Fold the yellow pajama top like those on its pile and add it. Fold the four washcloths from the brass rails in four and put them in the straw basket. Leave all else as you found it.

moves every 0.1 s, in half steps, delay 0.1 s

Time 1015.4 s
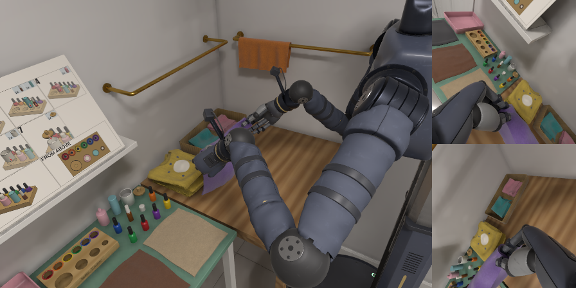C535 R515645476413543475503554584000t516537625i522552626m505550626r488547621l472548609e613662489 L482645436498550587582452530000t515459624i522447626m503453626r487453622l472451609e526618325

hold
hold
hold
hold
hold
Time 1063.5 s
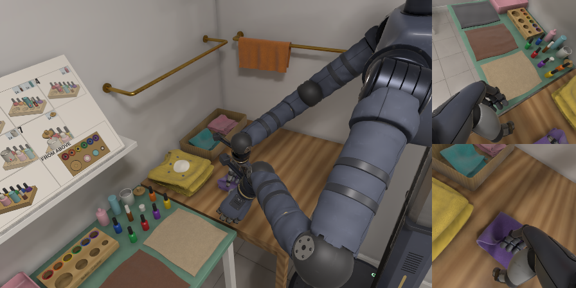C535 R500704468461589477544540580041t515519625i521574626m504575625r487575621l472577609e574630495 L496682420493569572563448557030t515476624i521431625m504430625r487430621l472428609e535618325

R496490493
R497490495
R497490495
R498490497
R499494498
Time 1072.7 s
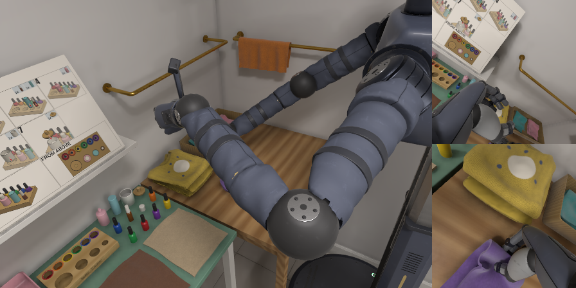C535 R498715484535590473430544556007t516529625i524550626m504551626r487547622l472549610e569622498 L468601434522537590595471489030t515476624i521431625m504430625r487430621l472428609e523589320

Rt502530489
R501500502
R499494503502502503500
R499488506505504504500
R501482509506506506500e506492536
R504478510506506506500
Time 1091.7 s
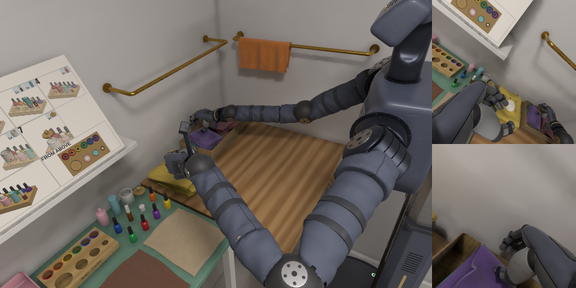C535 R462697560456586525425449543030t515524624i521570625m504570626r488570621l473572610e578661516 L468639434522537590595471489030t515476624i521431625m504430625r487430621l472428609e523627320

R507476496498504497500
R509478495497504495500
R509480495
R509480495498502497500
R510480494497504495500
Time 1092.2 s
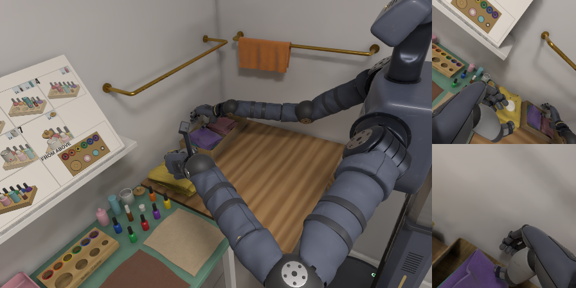C535 R464691559459588525425452546030t515524624i521570625m504570626r488570621l473572610e580662517 L468639434522537590595471489030t515476624i521431625m504430625r487430621l472428609e523627320

R510480494496504493500e505498511
R510482494496504493500e505496511
R511482495497504495500
R513484494495504496500
R516486495494504494500
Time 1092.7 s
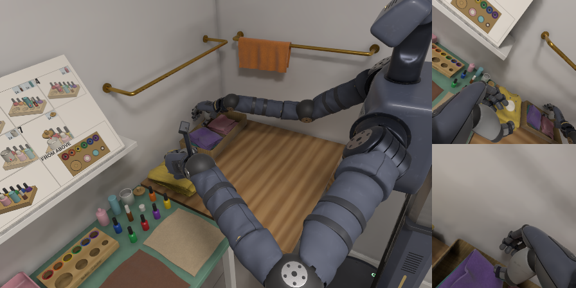C535 R467686557464590524425457550030t515524624i521570625m504570626r488570621l473572610e581661519 L468639434522537590595471489030t515476624i521431625m504430625r487430621l472428609e523627320

R516484495496504493500
R516484495497504495500
R517484494497504495500
R518484496496504493500
R518484496496504493500
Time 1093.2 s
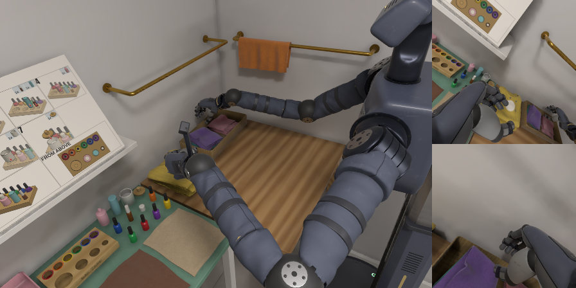C535 R472682555470593521425463555030t515524624i521570625m504570626r488570621l473572610e583662520 L468639434522537590595471489030t515476624i521431625m504430625r487430621l472428609e523627320

R518486496497504495500
R520488495497504495500
R522488494495504496500
R522490494495502496500
R518492496497502495500
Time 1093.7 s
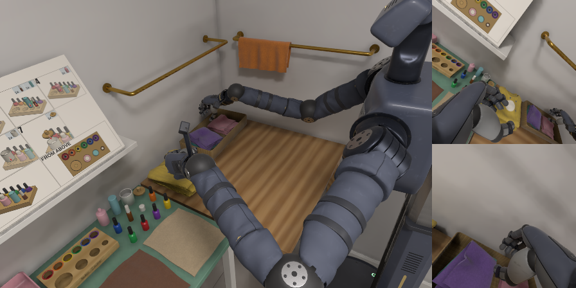C535 R477679554475595519425469559030t515524624i521570625m504570626r488570621l473572610e585663521 L468639434522537590595471489030t515476624i521431625m504430625r487430621l472428609e523627320

R514494496497502495500
R510496496498502497500
R506498499
hold
hold
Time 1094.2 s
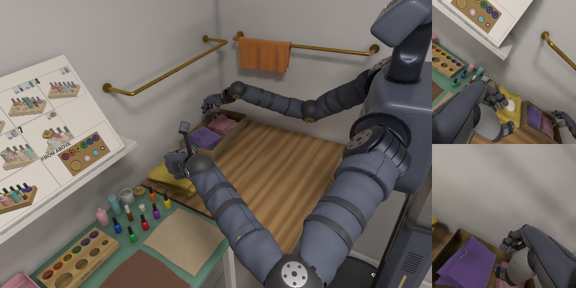C535 R480678553478596518425472560030t515524624i521570625m504570626r488570621l473572610e586663522 L468639434522537590595471489030t515476624i521431625m504430625r487430621l472428609e523627320

hold
R503498493497502502500t500498500i500502500m500502500r500502500l500502500
R509496485493504507500
R515496474488508512500
R518496468486510516500
R518494461483510518500
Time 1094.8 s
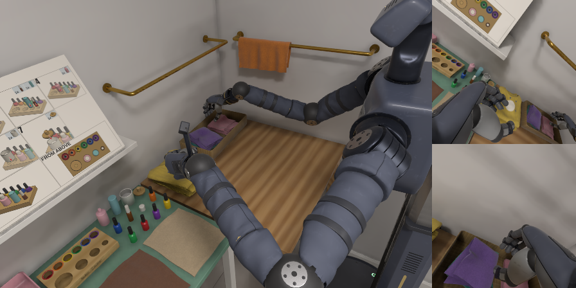C535 R482677549473595512430472565034t515523624i521571625m504572626r488571621l473574610e588666521 L468639434522537590595471489030t515476624i521431625m504430625r487430621l472428609e523627320

R520492457479512520500
R520490457480512521500e529528487
R521490459480512521500e532522499
R521490459479512520500e528522492
R521490459479512520500e528522488
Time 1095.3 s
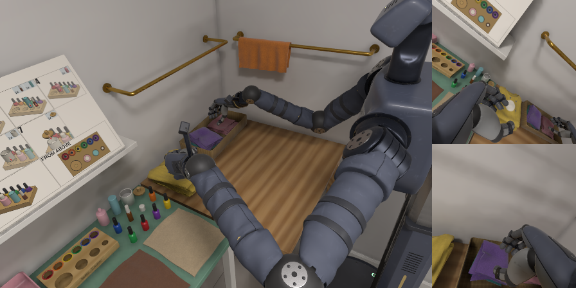C535 R487674537456590500443472577034t515523624i521571625m504572626r488572621l473574610e595674516 L468639434522537590595471489030t515476624i521431625m504430625r487430621l472428609e523627320

R519486458480512521500e527518490
R519486458480512521500e524520485
R519488458479512520500e523518484
R519488458479512520500e523516488
R518486461480512521500e520518483
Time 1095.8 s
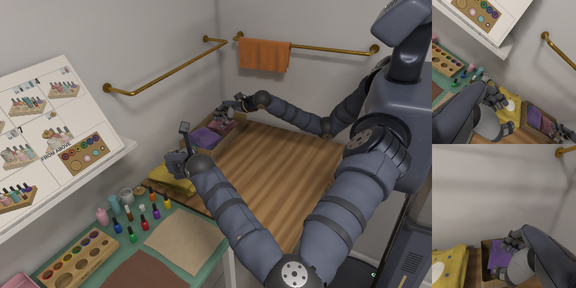C535 R492670526439578490457478588034t515523624i521571625m504572626r488572621l473574610e602679513 L468639434522537590595471489030t515476624i521431625m504430625r487430621l472428609e523627320

R516486462479512523500e519518481
R515484460478512521500e518512487
R515484460479512520500e516508492
R516482462479512520500e516508492
R516482462480512521500e514508492
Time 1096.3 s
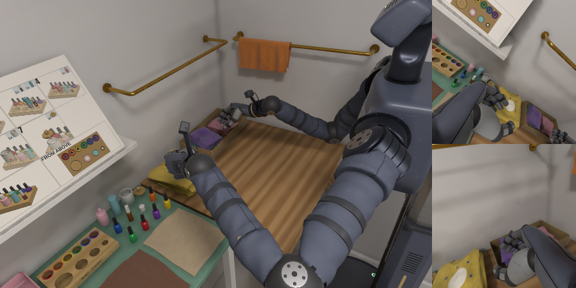C535 R496666515423562484471488595034t515523624i521571625m504572626r488572621l473574610e607683509 L468639434522537590595471489030t515476624i521431625m504430625r487430621l472428609e523627320

R514480461480512521500e511508491
R514480461479512520500e506506491
R514478461479512520500e504504491
R514476461480512521500e503504489
R512476462480512521500e498504489
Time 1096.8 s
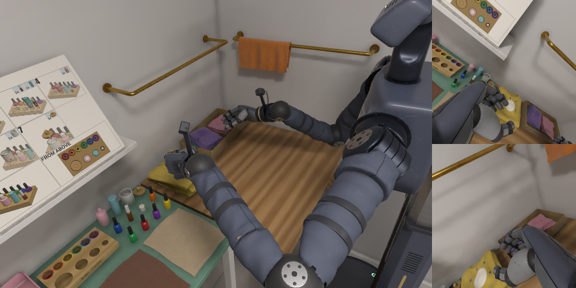C535 R499660506412545484482501598034t515523624i521571625m504572626r488572621l473574610e609685507 L468639434522537590595471489030t515476624i521431625m504430625r487430621l472428609e523627320

R512476462479512520500e495502489
R512472462479512520500e491502489
R512472462480512521500e488500488
R510472463480512521500e486502485
R510470463480512521500e485504472
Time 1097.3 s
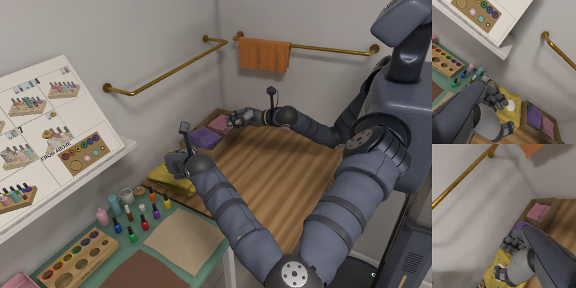C535 R502652495403522488493519598034t515523624i521571625m504572626r488572621l473574610e608686503 L468639434522537590595471489030t515476624i521431625m504430625r487430621l472428609e523627320

R510470463479512520500e486508455
R509470464479512520500e486508447
R507470465482512520500e486506450
R507474470484510517500
R505480478487508513500e488500472
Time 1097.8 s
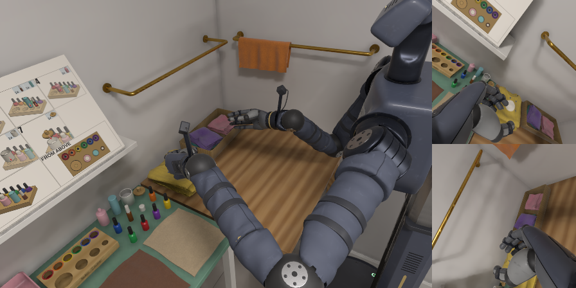C535 R504643486400503497498535594034t515523624i521571625m504572626r488572621l473574610e604687492 L468639434522537590595471489030t515476624i521431625m504430625r487430621l472428609e523627320

R503484486490506511500e487496490
R502492492e492498498
R501498497e498500501
hold
hold
E500498
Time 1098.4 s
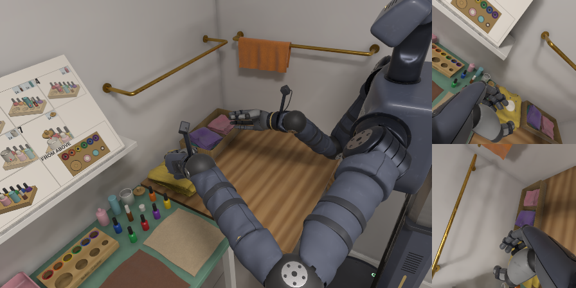C535 R505640483400497501499541591034t515523624i521571625m504572626r488572621l473574610e602687489 L468639434522537590595471489030t515476624i521431625m504430625r487430621l472428609e523627320

E504481
E511452
E518423
E521408
E519416
E513444
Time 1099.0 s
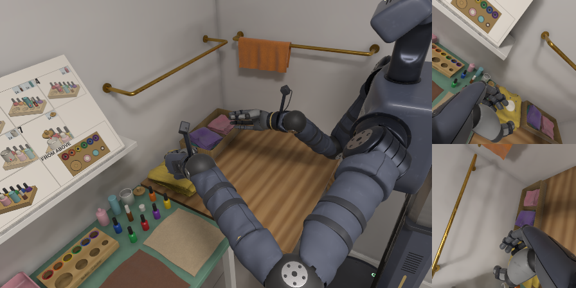C535 R505640483400497501499540591034t515523624i521571625m504572626r488572621l473574610e602687489 L468639434522537590595471489030t515476624i521431625m504430625r487430621l472428609e523627320

hold
hold
hold
hold
hold
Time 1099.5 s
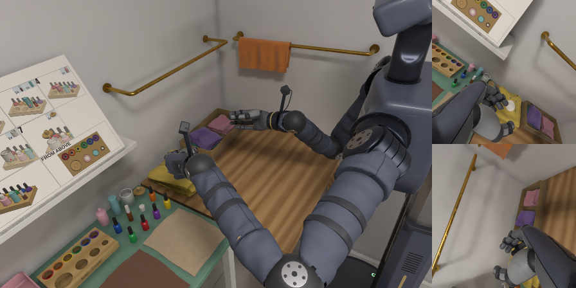C535 R505640483400497501499540591034t515523624i521571625m504572626r488572621l473574610e602687489 L468639434522537590595471489030t515476624i521431625m504430625r487430621l472428609e523627320

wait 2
B500500493
B500500481
R501500502 B500500467
L500500504 B500500455
R503500505 L501500506 B500500444
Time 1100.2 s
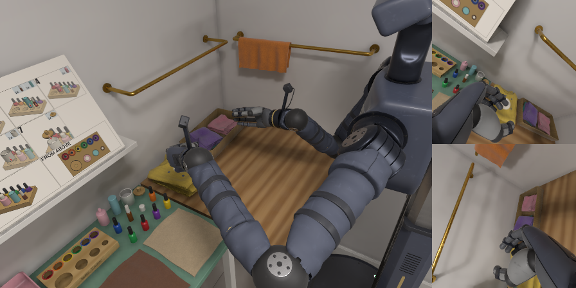C535 R509640490400497507505540591034t515523624i521571625m504572626r488572621l473574610e605687490 L469639443528537589594471483030t515476624i521431625m504430625r487430621l472428609e518627325

B500500435
B500500429
B500500425
L501500502 B500500423
B500500424
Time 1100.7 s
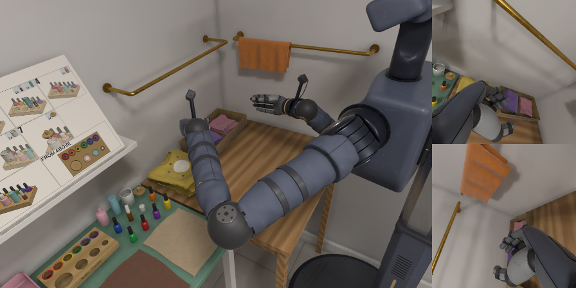C535 R531640516405497532528540587034t515523624i521571625m504572626r488572621l473574610e622687491 L480639481549537579587471460030t515476624i521431625m504430625r487430621l472428609e498627352

B500500428
B500500434
B500500442
B500500452
L499498497 B500500464
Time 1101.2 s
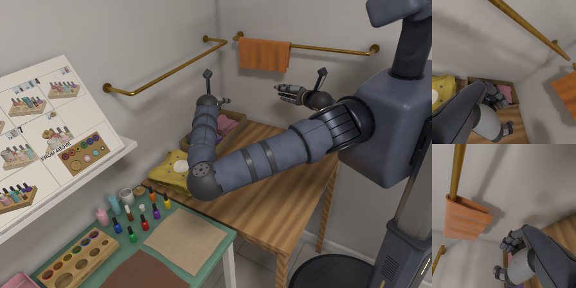C535 R555640534415497552547540578034t515523624i521571625m504572626r488572621l473574610e641687489 L497639512565537566576471441030t515476624i521431625m504430625r487430621l472428609e485627386

R498500499 B500500477
L498500496
R497500496 L497500496
L497500496
R498500499
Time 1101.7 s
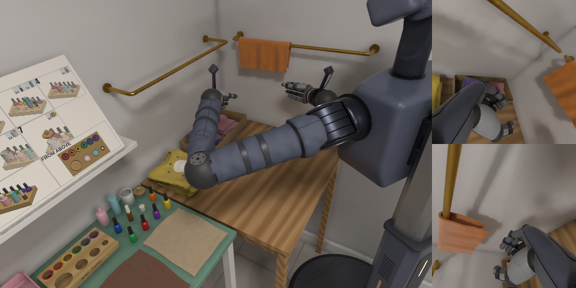C535 R563640538419497559553540575034t515523624i521571625m504572626r488572621l473574610e646687487 L504639520570537561571471436030t515476624i521431625m504430625r487430621l472428609e483627396

hold
hold
hold
hold
R502498501 L497498510503502499500t500505500i500495500m500495500r500495500l500495500
R503498504501502498500 L494498524505504498500t500508500i500492500m500493500r500492500l500492500
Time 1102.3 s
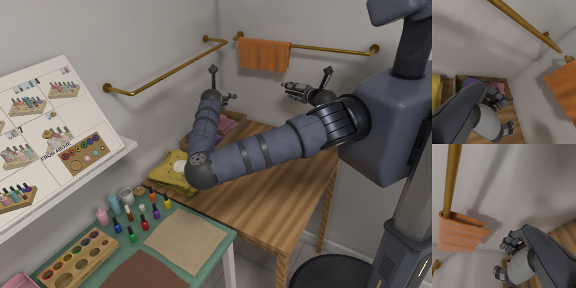C535 R563640538419497559553540575034t515523624i521571625m504572626r488572621l473574610e645687487 L504639520570537561571471436030t515476624i521431625m504430625r487430621l472428609e483627395

R503498506504502497500 L490498538506504497500m500494500
R504498509504502497500 L487498548508506498500
R506496510504502497500 L487498557511508497500t500501500
R506494510505504496500 L487496561512508495500
R505494512505504496500 L489496562512508495500
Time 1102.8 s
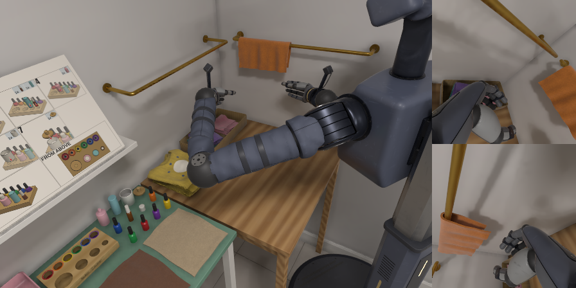C535 R564639540420497560555538575034t515523624i521571625m504572626r488572621l473574610e646687488 L501639530574532559567474430046t515484624i521423625m504423625r487422621l472420609e483634405

R507494513505502496500 L491496561512508495500
R507494513505502496500 L496496562512508495500
R507492513504504497500 L499496561514508496500
R506494515504504497500 L501496560513508498500
R504494514505502496500 L502496558511508497500
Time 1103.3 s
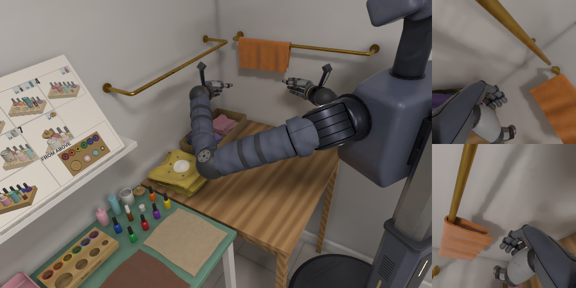C535 R566638544422498562558532575034t515523624i521571625m504572626r488572621l473574610e646686490 L500637547580522555559480422046t515484624i521423625m504423625r487422621l472420609e487643424

R504492514505502496500 L508496557512508495500
R506492515505504496500 L511496554512508495500
R506494515505504496500 L516496554512508495500
R504494514505504496500 L517494553512508495500
R504492514504502497500e505494516 L522496551509506496500
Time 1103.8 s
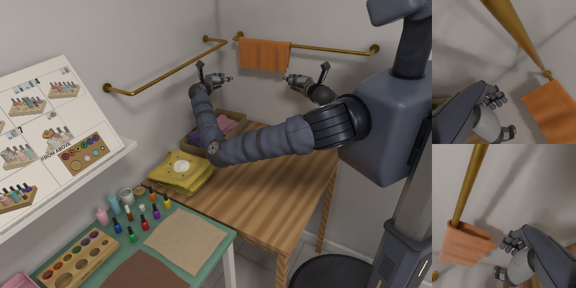C535 R567636547423498564562527574034t515523624i521571625m504572626r488572621l473574610e646685493 L502636562585513550552486416046t515484624i521423625m504423625r487422621l472420609e495648442

R505492516 L526494548505504498500
R505492516502500501500 L529496548503500499500
R505492516 L529496548
R503490515 L527496547
R500492516 L525496541
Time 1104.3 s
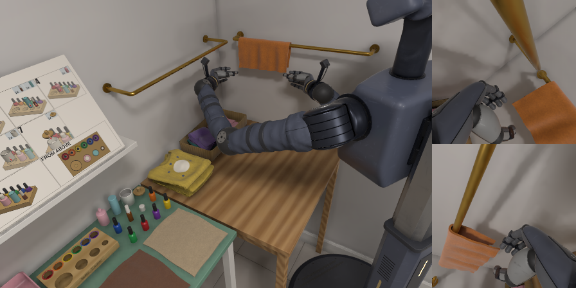C535 R568634551424497565562525574034t515523624i521571625m504572626r488572621l473574610e647683496 L508635573587508548548490413046t515484624i521423625m504423625r487422621l472420609e502647456

R499494513 L521496532500500500500
R502496508 L515498522
R503498504 L508498511
hold
hold
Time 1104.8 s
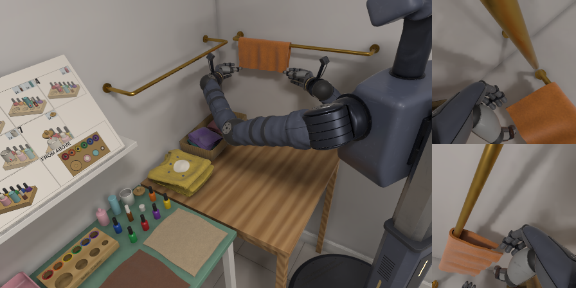C535 R568633555424497565562525574034t515523624i521571625m504572626r488572621l473574610e646682497 L514634583587508548548490413046t515484624i521423625m504423625r487422621l472420609e507644463

R498500499 L503498504
R497500501 L506498510
R495498504 L510498515
R494496506 L514498517
R492496507 L513498518
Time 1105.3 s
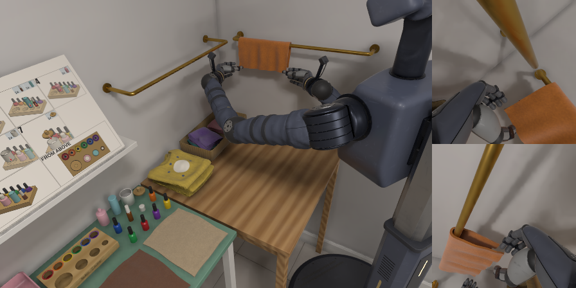C535 R568632555424497565563525574034t515523624i521571625m504572626r488572621l473574610e646682498 L515634584587508548549490413046t515484624i521423625m504423625r487422621l472420609e508643465

R490498506 L513498518
R489498508 L511500517
R488498509 L512498516
R488496509e490492510 L509498512
R486498508e492492511 L509498509
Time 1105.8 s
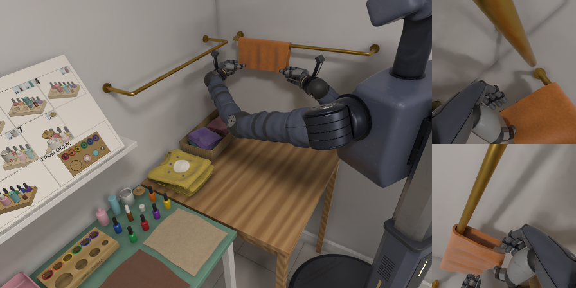C535 R564632558424497565562525574034t515523624i521571625m504572626r488572621l473574610e643681499 L518633589587508548549490413046t515484624i521423625m504423625r487422621l472420609e511641469

R486498508 L509500505
R488498509 L511500501
R491498509 L511502497e492502493
R492498507 L508500498
L504498497
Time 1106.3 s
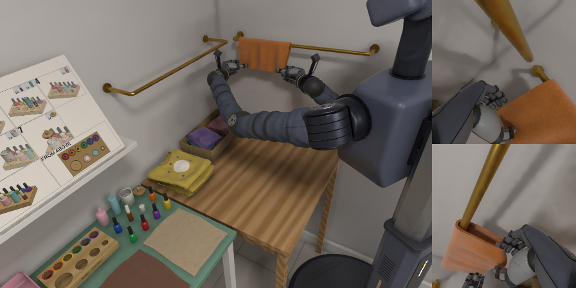C535 R561631560424497565562525574034t515523624i521571625m504572626r488572621l473574610e641679501 L521633590587508548549490413046t515484624i521423625m504423625r487422621l472420609e512641470

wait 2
L500500500
hold
R501500498
R506500497501500498500
R511502492
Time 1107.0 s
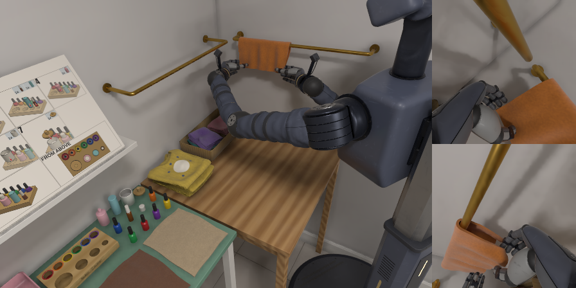C535 R561631560424497565562525574034t515523624i521571625m504572626r488572621l473574610e640679501 L521633590587508548549490413046t515484624i521423625m504423625r487422621l472420609e511641469

R517502489504500497500
R520502488506500497500
R519504490506500497500
R516506491505500496500
R511514497505500496500
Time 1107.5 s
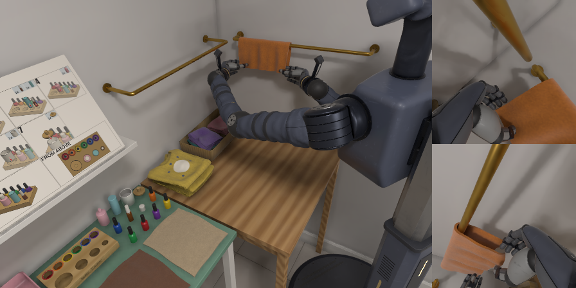C535 R565632558424497565563520575034t515523624i521571625m504572626r488572621l473574610e645681500 L521633590587508548549490413046t515484624i521423625m504423625r487422621l472420609e511641469

R504518500
R503520504e516502500
R500520504e512502502
R491516509
R482508513
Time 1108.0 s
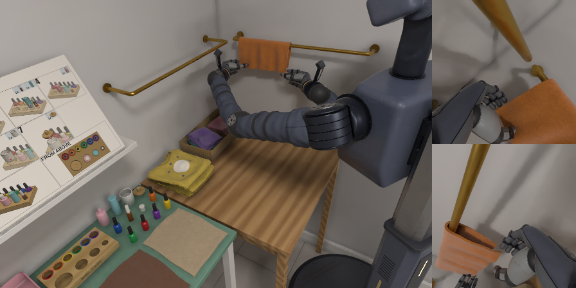C535 R567636558424497565563518575034t515523624i521571625m504572626r488572621l473574610e649682499 L521633590587508548549490413046t515484624i521423625m504423625r487422621l472420609e511641469

R479500514
R482498513
R486488508
R494480503
R497478501
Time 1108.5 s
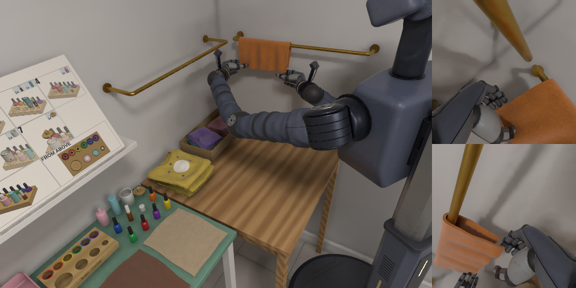C535 R562636561424497565563518575034t515523624i521571625m504572626r488572621l473574610e645681500 L521633590587508548549490413046t515484624i521423625m504423625r487422621l472420609e511641469

R498478499
R498482499
R500488500
hold
R501498498
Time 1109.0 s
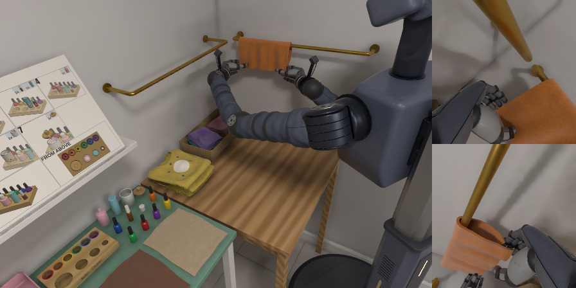C535 R561632561424497565563518575034t515523624i521571625m504572626r488572621l473574610e643679501 L521633590587508548549490413046t515484624i521423625m504423625r487422621l472420609e511641469

Re502496505
hold
hold
hold
Rt500504500i500496500m500495500r500496500l500497500 Lt500496500i500504500m500504500r500504500l500505500
Rt500505500i500495500m500494500l500496500 Lt500495500m500505500r500505500l500506500
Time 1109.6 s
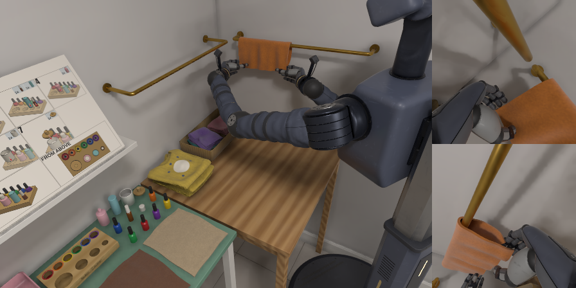C535 R561631561424497565563518575034t515523624i521571625m504572626r488572621l473574610e643679502 L521633590587508548549490413046t515484624i521423625m504423625r487422621l472420609e511641469

Rt500505500i500495500m500494500r500495500l500496500 Lt500495500i500504500m500505500r500505500l500506500
Rt500504500i500495500m500494500r500496500l500495500 Lt500496500i500504500m500505500r500505500l500506500
Rt500504500i500495500m500494500r500496500l500495500 Lt500496500i500504500m500505500r500505500l500506500
Rt500504500i500495500m500494499r500496500l500495500 Lt500496500i500504500m500505500r500505500l500505500
Rt500504500i500495500m500494499r500496500l500494500 Lt500496500i500504500m500505500r500505500l500505500
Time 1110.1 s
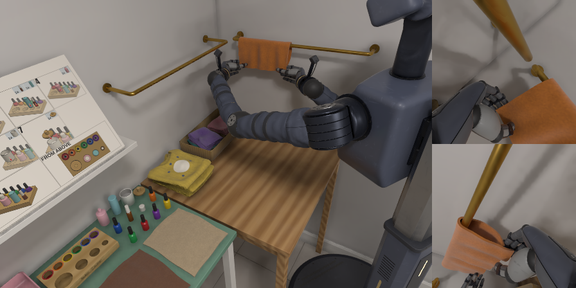C535 R561631561424497565563518575018t515529624i521564625m504562626r488565621l473567610e643679502 L521633590587508548549490413032t515477624i521429625m504431625r487430621l472430609e511641469

Rt500504500i500495500m500495500r500496500l500494500 Lt500496500i500504500m500505500r500505500l500505500
Rt500504500i500494500m500496500r500496500l500494500 Lt500496500i500504500m500505500r500505500l500505500
Rt500504500i500494500m500495500r500495500l500494500 Lt500496500i500504500m500505500r500505500l500505500
Rt500504500i500494500m500495500r500495500l500494500 Lt500495500i500504500m500505500r500505500l501505500
Rt500504500i500494499m500495500r500495500l500494500 Lt500495500i500504500m500505500r500505500l501505500
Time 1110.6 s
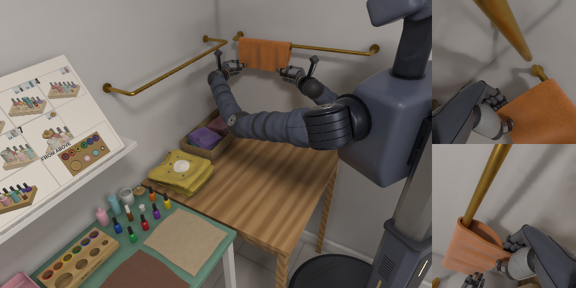C535 R561631561424497565563518575004t515536624i521555626m504554625r488558621l472557610e643679502 L521633590587508548549490413019t515471624i521436625m504439625r487438621l472438609e511641469

Rt500505500i500493499m500495500r500495500l500494499 Lt500495500i500504500m500505500r500505500l500505500
Rt500507499m500494499r500495500 Lt500495500i500504500m500505500r500505500l500505500
Rt501518493i499490496m500494496r500494500 Lt500495500i500504500m500505500r500505500l500505500
Rt504535484i497480492m501489494 Lt500495500i500505500m500505500r500505500l500505500
Rt506545474i496474487m502486492 Lt500495500i500505500m500506500r500505500l500505500
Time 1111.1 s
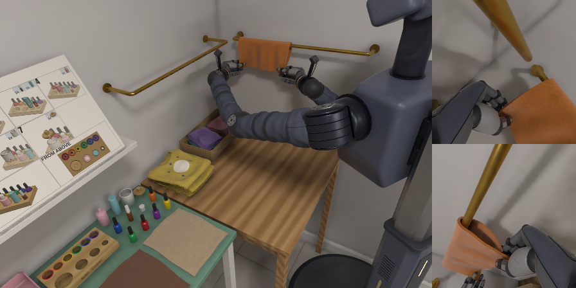C535 R561631561424497565563518575000t516536625i522552626m504551627r488550622l472549609e643679502 L521633590587508548549490413004t515464625i521442625m504447626r487446622l472446609e511641469

Lt500494500i500505500r500505500
Lt500492500i500506500m500505499
Lt500496499i500507499
Lt500495498
Rt506545474i496473486m503488493 Lt501475492i499514495m501509495
